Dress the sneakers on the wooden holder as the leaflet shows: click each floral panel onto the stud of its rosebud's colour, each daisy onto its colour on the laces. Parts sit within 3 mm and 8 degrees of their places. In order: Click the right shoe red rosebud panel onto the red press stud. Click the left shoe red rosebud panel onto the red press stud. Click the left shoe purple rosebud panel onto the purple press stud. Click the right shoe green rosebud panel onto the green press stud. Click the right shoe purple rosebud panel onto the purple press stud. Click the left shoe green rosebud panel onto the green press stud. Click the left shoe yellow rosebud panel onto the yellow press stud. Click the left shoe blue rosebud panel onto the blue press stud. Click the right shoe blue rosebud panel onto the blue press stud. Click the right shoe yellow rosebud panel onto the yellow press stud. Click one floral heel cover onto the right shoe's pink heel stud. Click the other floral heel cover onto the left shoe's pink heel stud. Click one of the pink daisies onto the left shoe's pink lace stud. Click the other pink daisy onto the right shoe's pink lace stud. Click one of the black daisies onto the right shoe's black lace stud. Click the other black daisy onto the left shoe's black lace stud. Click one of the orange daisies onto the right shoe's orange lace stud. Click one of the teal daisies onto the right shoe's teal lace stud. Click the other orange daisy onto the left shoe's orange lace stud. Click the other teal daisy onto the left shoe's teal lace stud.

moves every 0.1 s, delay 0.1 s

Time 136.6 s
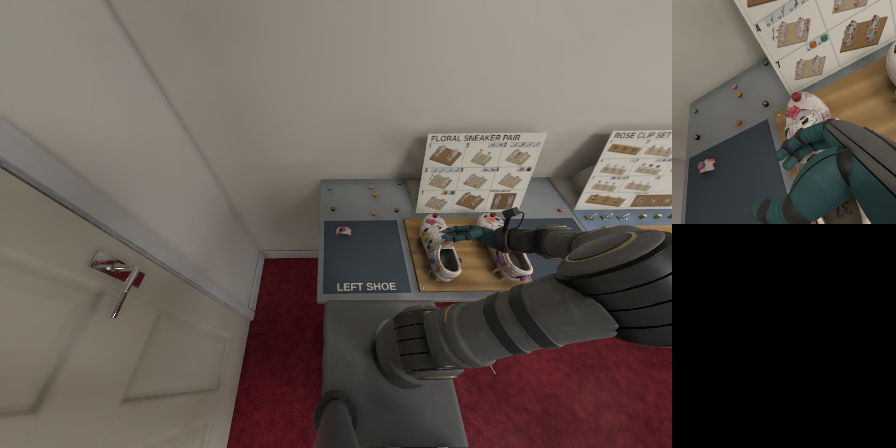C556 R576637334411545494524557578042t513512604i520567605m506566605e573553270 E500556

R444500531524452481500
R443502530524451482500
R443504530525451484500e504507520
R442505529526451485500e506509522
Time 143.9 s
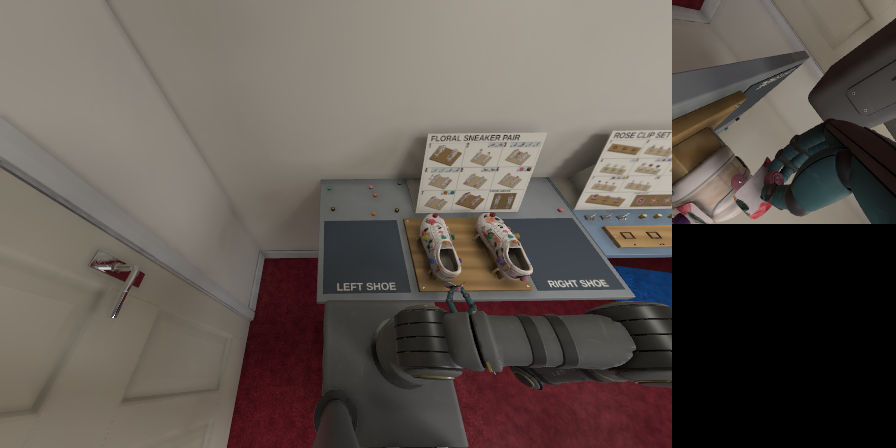C556 R588662300498496600400502498011t513527604i519550605m506550606e601584259 E500556

hold
hold
hold
R501500510501502494500
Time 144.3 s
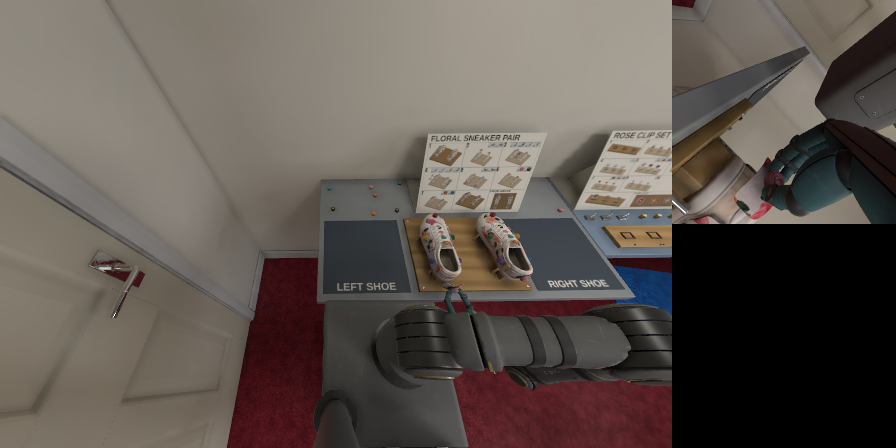C556 R588663300499498600400500499011t512527604i519550605m505550605e601585260 E500556

R501500518503504489500
R501500520503504489500
R500499516
R500499511
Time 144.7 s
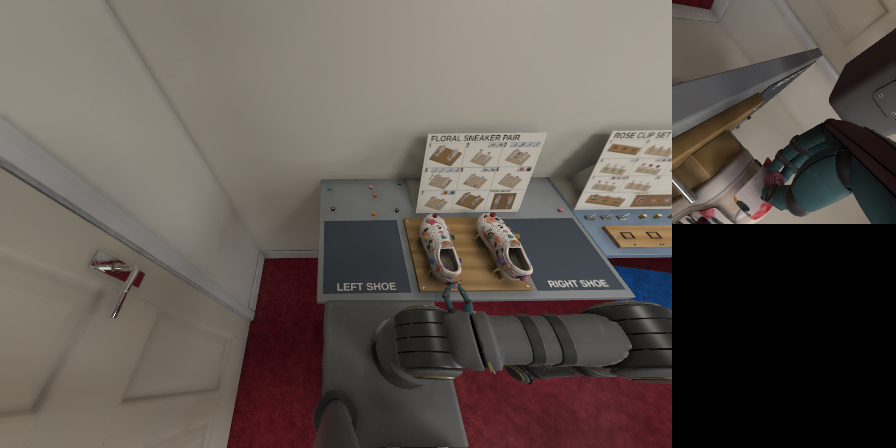C556 R588663305503495600401510503011t512527605i519550605m505550605e600583261 E500556

R500500510
R500500509
R500500509
R501500509
